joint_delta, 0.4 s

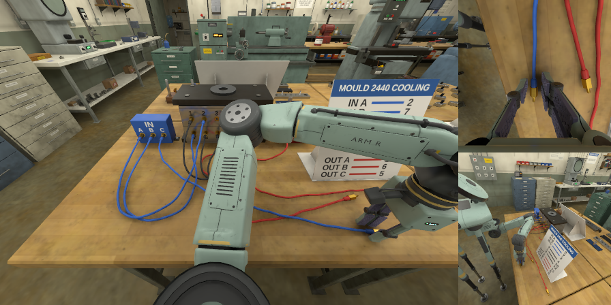R joints 17 109 73 115 -114 -97 -24, 303 -399 23, 0 0 -100, 92 -39 0, 26. Torso joints 538. Base. Head -14 41. Camera 238 -21 405, 73 -19 -66, -25 -97 0

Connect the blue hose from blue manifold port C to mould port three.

R498499507506504508499475 T499 E500499
